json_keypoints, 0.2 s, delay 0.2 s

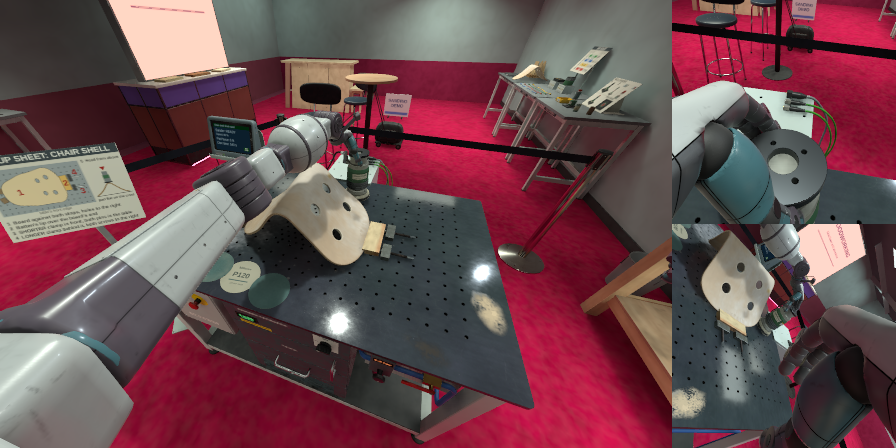R 471 -439 1224, 50 0 -87, 49 83 28, 64, tips 22 16 153, 30 100 154, 6 100 155. L 1103 157 1079, 18 -52 -84, -94 -35 1, 73, tips 17 -14 152, 28 -106 154, 6 -109 154. Base. Head 14 40. Camera 181 22 1492, 74 19 -65, 25 -97 0
{"right": {"points": [410.9, -439.1, 1327.7, 450.2, -473.6, 1211.8, 491.2, -404.3, 1235.4], "thumb": [21.6, 15.8, 153.3], "index": [29.8, 99.9, 154.4], "middle": [5.7, 100.2, 154.6]}, "left": {"points": [1081.5, 219.4, 1179.5, 1059.7, 141.2, 1079.6, 1147.2, 173.3, 1078.8], "thumb": [17.0, -13.8, 152.4], "index": [28.2, -106.0, 154.3], "middle": [5.5, -108.7, 154.4]}, "base": [0.0, 0.0, 0.000], "head": [0.251, 0.705]}

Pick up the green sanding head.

{"right": {"points": [405.3, -439.7, 1328.6, 445.0, -474.2, 1212.9, 485.9, -404.9, 1236.7], "thumb": [21.6, 15.7, 153.3], "index": [30.0, 99.4, 154.3], "middle": [5.7, 100.4, 154.6]}, "left": {"points": [1064.9, 230.5, 1275.4, 1048.6, 155.7, 1175.3, 1122.0, 179.2, 1175.4], "thumb": [23.0, -36.6, 150.2], "index": [29.1, -88.6, 153.4], "middle": [5.9, -98.5, 153.4]}, "base": [0.0, 0.1, 0.000]}
